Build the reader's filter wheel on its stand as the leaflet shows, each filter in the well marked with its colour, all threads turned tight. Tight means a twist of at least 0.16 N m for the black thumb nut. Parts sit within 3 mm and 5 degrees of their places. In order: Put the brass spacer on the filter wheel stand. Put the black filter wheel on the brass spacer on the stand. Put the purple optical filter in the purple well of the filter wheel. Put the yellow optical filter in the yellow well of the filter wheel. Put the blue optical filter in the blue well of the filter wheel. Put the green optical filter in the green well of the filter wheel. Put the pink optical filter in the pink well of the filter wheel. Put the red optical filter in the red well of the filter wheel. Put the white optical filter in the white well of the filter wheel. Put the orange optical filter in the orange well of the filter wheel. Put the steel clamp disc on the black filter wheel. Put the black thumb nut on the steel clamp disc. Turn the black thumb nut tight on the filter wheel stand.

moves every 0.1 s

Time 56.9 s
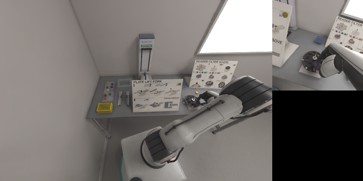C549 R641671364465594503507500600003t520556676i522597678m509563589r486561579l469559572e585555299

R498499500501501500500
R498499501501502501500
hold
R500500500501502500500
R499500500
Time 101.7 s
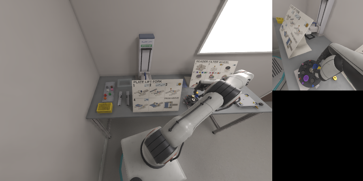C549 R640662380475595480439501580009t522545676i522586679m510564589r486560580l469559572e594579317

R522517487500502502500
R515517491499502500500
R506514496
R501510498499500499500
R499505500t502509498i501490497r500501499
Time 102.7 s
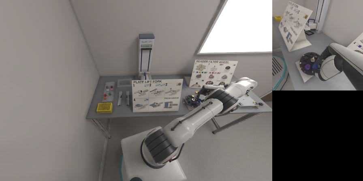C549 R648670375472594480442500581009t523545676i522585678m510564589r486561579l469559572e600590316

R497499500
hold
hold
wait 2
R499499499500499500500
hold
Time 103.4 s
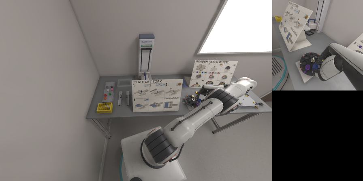C549 R647670375472594480441500581009t523545676i522585678m510564589r486561579l469559572e599589316

R499500500500498500500
R499500500500498500500
R499500500500498500500
hold
R499499500500498500500
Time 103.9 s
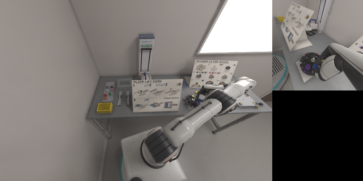C549 R647670376473594479439500579009t523545676i522585678m510564589r486561579l469559572e600591317

R499499499500498500500
R499500499500498500500
R499501499
R499502500500499500500
R499502500500498500500
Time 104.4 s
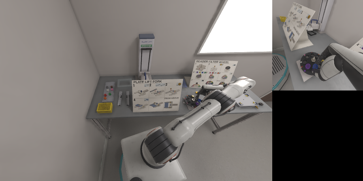C549 R647671375473594478436500577009t523545676i522585678m510564589r486561579l469559572e600594317

R498503500
R498505499t500509498i502490497
R499505499
R499504499
R499504500
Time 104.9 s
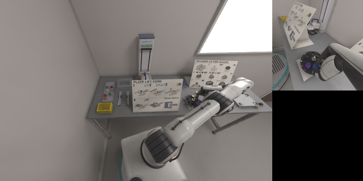C549 R647674375474594478435500576009t522544676i523585678m510564589r486561579l469559572e600596318

R499504500
R499504500
R499502499
R499501499
hold
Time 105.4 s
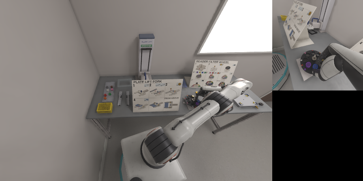C549 R647676376474594478435500576009t522544677i523585678m510564589r486561579l469559572e601597318

hold
Rt500505499i500495499
Rt501500500i500499500
R499499500t500499500i500501500
R499498500t500498500i500502500
R499494500t500498500i500503500
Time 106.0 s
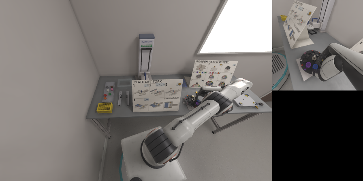C549 R647675376474594478435500576012t522542677i523586678m510564589r486561579l469559572e601596318

R499489499t500498500i500503500
R499481500500500499500t500494500i499509500m500499506r500498505l501498505
R499474501500501498500t500496500l500498505
R497465502500501498500m499498511r500498510l501497509
R495458503500501497500m499500506r500499507
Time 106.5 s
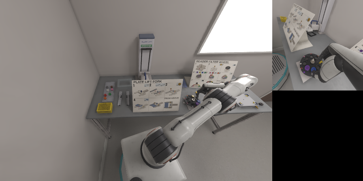C549 R647664376476595478436501577021t522537677i522596679m510562596r486558585l469557577e599589317

R491454503499501497500m499501506r500500505l500500504
R487454501499502497500m500500503r500500503l500500502
R482457499498502497500m500500503r500500503l501500503
R478459498497503497500t500501500m500500503l501500502
R472463497496504497500m500500503r500499502l501500502
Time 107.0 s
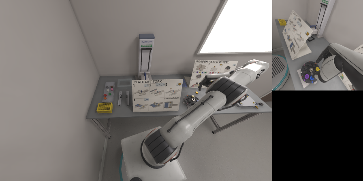C549 R640640377481595477440507579021t522537677i522596679m509562603r486558592l470556584e588568315

R466467495496505497500
R460471494495506497500m500500502r500499501
R454474493494506497500
R451479492494506497500
R450483492495507497500
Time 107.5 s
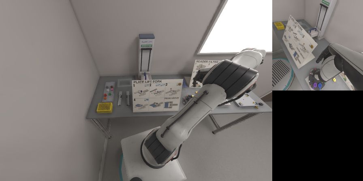C549 R618625373485594469450519584020t522538677i522596679m509562605r486557594l470556585e567544306

R447486492496507496500
R446488493496506495500
R446490495497506494500
R446493495498505493500
R444496495498505493500
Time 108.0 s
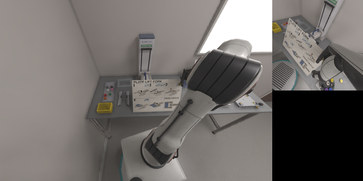C548 R592622369492593464462530587020t522538677i522596679m509562605r486557594l470556585e545533290

R445498495499505492500
R445500494500505492500
R446502493500505493500
R446505492499506494500
R447506491499506494500
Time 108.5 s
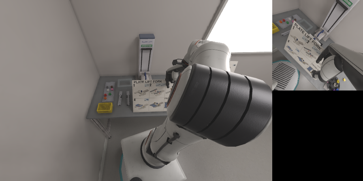C548 R562623366502592462476537590020t522538677i522596679m509562605r486557594l470556585e529530271

R447506490500507496500
R452506490500507497500
R471504493
R491501498
hold
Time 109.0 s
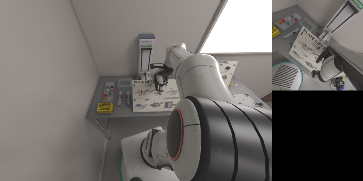C548 R543626362505592461486539591020t522538677i522596679m509562605r486557594l470556585e527532259

hold
hold
hold
R501500500
hold
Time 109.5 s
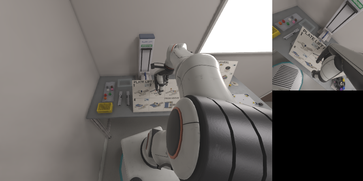C548 R543626362504592461486539591020t522538677i522596679m509562605r486557594l470556585e527532259

R501500500
hold
hold
hold
R478503497500503499500
R455506494499506498500
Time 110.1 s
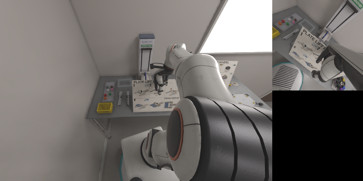C548 R540627361503592461488539591020t522538677i522596679m509562605r486557594l470556585e527532258

R446506492500507498500
R447505495501506499500
R447505497501506500500
R447505499501506500500
R447504501501505501500
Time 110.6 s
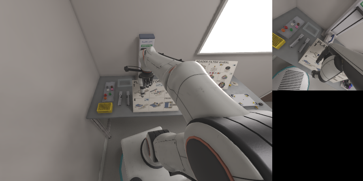C548 R510630359502592461501539592020t522538677i522596679m509562605r486557594l470556585e534532255

R448503503502505502500
R447503505503505502500
R448503506503505502500
R449504508503506503500
R448504511504506503500
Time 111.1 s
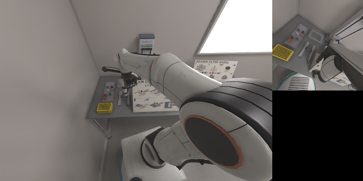C548 R481632362498594465509535593020t522538677i522596679m509562605r486557594l470556585e534531266

R449504514505507503500
R451505516506507503500
R453507520507508503500
R455508523507508502500
R458511526508508502500
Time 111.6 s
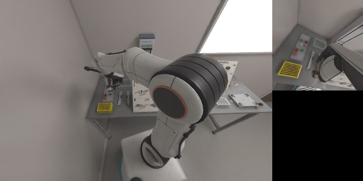C548 R453635372492597476521525594020t522538677i522596679m509562605r486557594l470556585e523531282

R463515528509509502500
R469520529509508502500
R476525528509507502500
R483529527509507502500
R488534525508506502500
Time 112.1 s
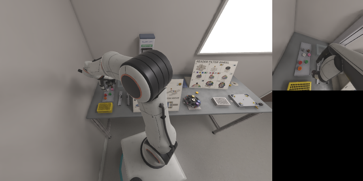C548 R437648388488599492535511593020t522538677i522596679m509562605r486557594l470556585e507536295

R492539524508505502500
R496543522507504502500
R500543518506503502500
R503541516506502501500
R504533512505501501500
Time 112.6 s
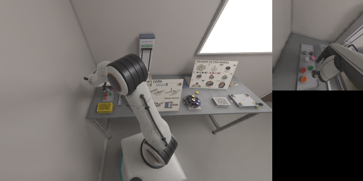C548 R434670399485599503540503591020t522538677i522596679m509562605r486557594l470556585e495545307

R505526508
R505518504502500501500
R504512502
R502505501
R502501500501501500500
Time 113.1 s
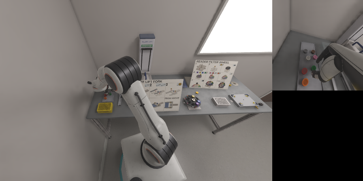C548 R435680402484599506540501591020t522538677i522596679m509562605r486557594l470556585e492549311

hold
hold
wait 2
R502498499
hold
hold
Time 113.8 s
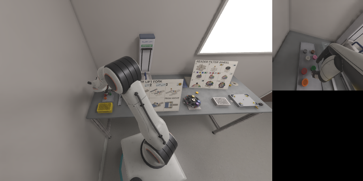C548 R435680402485599507541500591020t522538677i522596679m509562605r486557594l470556585e492549311

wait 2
R500502499
R500504499500499501500
R500505499
R500504499
R500504499
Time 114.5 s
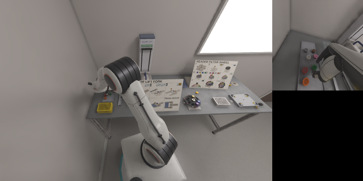C548 R434683401484598506540501592020t522538677i522596679m509562605r486557594l470556585e491550311

R501504499
R502504499
R501504500
R501503500
hold
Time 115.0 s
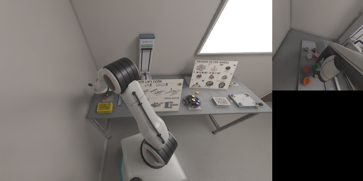C548 R434685401484598506540501592020t522538677i522596679m509562605r486557594l470556585e490551313

hold
hold
Rt500505500i500493500
hold
Rt500505500i500493500
Rt499505500i500492500
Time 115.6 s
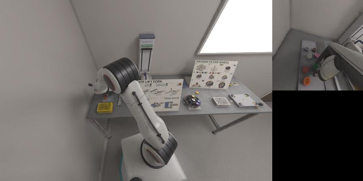C548 R434685401484598507540500592012t522542677i522590679m509562606r486557594l470556585e490551313

Ri500493500
Rt500505500i501492499
Rt501503499i501495498m500500499
R501500499t501508498i501492497m500500496r500501497l500500497
Rt501511496i501489496m500499495r500500496l501500496
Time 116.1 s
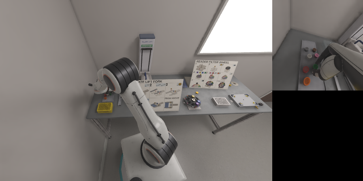C548 R434685401484598507540500592009t522544677i522585679m509562604r486557593l470556584e490551313

Rm500500495r500500496
Rm500500495r500500496l501501496
Rm500500496r500500496
Rt501510498m500500496r500500496l501501497
Rm500500496r500501496l500501497
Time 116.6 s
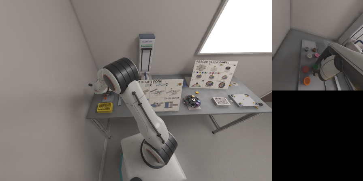C548 R434686401484598507540500592008t522544676i522585678m509562597r486557587l470557578e489551313

hold
R502497499i502491497m500500496r499501496l500501497
R502492499m500500496r499501496l500501497
R501486499
R501479499t501511497m500501497r500502498l500501498
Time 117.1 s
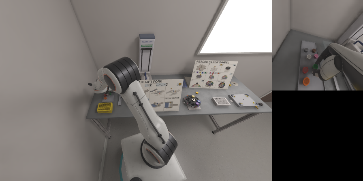C548 R434683401484598507540500592009t522544677i523585678m509563592r486558581l469559574e491549311

R501470497501500500500
R501461495501500499500
R503455493501500498500i501490497m500501499r499502499
R506454491501499498500
R511458488501497497500
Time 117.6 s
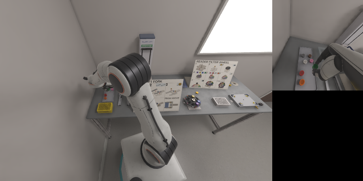C548 R436662399486599509540497592009t522545676i522585678m509564589r485561580l469559572e499541302

R515465485500496496500
R521473480499494494500
R528482476499492493500
R534489472499491492500
R537493468498490491500
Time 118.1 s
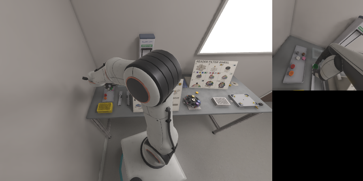C548 R448649387495600508527493596009t522545676i522585678m509564589r485561580l469559572e513533289

R539494465496490491500
R540493464495490490500
R539492466495491490500
R540491467494493490500
R542491471492496489500
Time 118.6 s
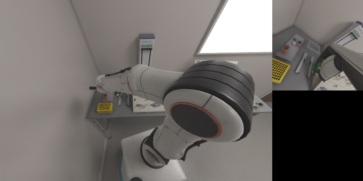C548 R470645368512599502509496600009t522545676i522585678m509564589r485561580l469559572e532530272

R545489475491498488500
R547489482491501488500
R548488490491505488500
R550489497491508489500
R551490502491510491500
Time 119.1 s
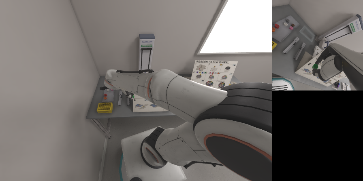C548 R497638359530594487514509599009t522545676i522585678m509564589r485561580l469559572e540531262

R553490505493511493500
R553490507496510495500
R554491507498509496500
R555492507500509497500
R555493507501508499500
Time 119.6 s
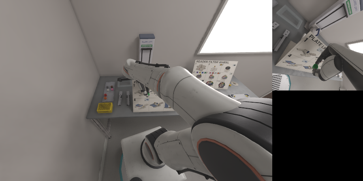C548 R526633362532591474532515593009t522545676i522585678m509564589r485561580l469559572e537532257

R554494506502507500500
R555494506504506501500
R555494506505506501500
R556494506505505501500
R556496506505505502500t502510497
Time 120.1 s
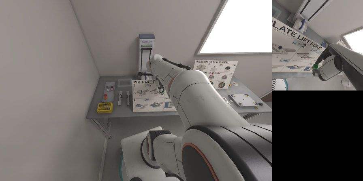C548 R555631366524594475542513590009t522545676i522585678m509564589r485561580l469559572e530533251

R556497506506505503500
R556498507507504503500
R555498507507504503500
R556499507507504504500
R556500508507504504500
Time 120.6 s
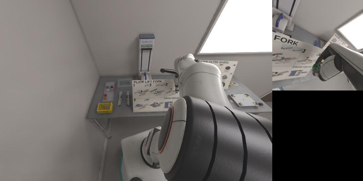C548 R585630370512598484549508587009t522545676i522585678m509564589r485561580l469559572e524532260

R556501508507503504500
R556503508508503504500
R557505508508504505500
R555508508507504505500
R554512509507503505500
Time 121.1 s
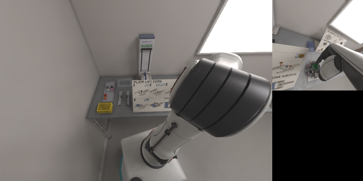C548 R614633375500600495553504585009t522545676i522585678m509564589r485561580l469559572e534530277

R551517509507503505500
R547520508507504504500
R542523507506504503500
R537527506506503503500
R531531506505503503500
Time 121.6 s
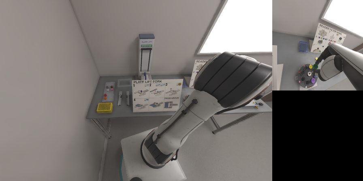C548 R638644380489599505557502582009t523545676i522585678m509564589r485561580l469559572e554536291

R527534505504504502500
R523537504503504501500
R518539503503504500500
R512537502502503500500
R508532501501503500500
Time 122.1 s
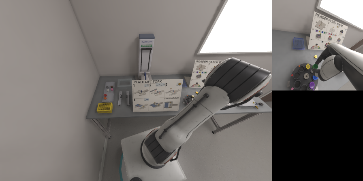C549 R646662383486598510562501578009t523545676i522585678m509564589r485561580l469559572e566542301

R505523501
R502516500
R500509500501501499500
R500504500
hold
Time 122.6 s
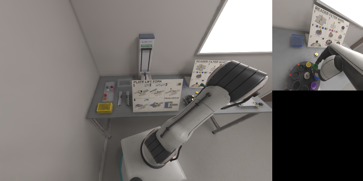C549 R647670383486598511564500577009t523545676i522585678m509564589r485561580l469559572e569545303

hold
hold
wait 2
R498499500
R497499500
hold
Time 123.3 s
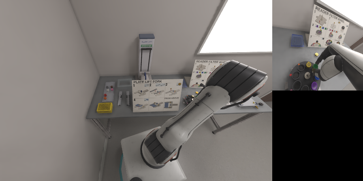C549 R647670383486598511564500577009t523545676i522585678m509564589r485561580l469559572e569544303

hold
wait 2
R500499499500501500500
R500499498500502500500
R500500498
R500500498500502499500
